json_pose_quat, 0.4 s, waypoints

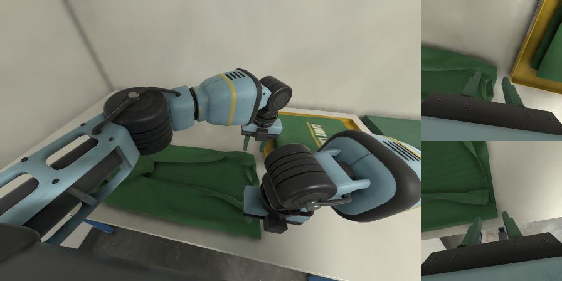R 333 -95 69, -1 -1 -100, -1 -100 1, 46. L 569 -90 75, 0 1 -100, -1 -100 -1, 47. Base. Head 9 46. Camera 212 12 457, 69 11 -72, 15 -99 0
{"right": {"position": [0.333, -0.095, 0.069], "rotation": [0.006, 1.000, -0.003, -0.003], "gripper": 0.046}, "left": {"position": [0.569, -0.090, 0.075], "rotation": [0.003, -1.000, 0.004, -0.001], "gripper": 0.047}, "base": [0.000, 0.000, 0.000], "head": [0.152, 0.798]}

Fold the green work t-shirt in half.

{"right": {"position": [0.330, -0.091, 0.018], "rotation": [-0.024, 1.000, -0.003, -0.003]}, "left": {"position": [0.562, -0.094, 0.021], "rotation": [0.031, -1.000, 0.003, -0.005]}}
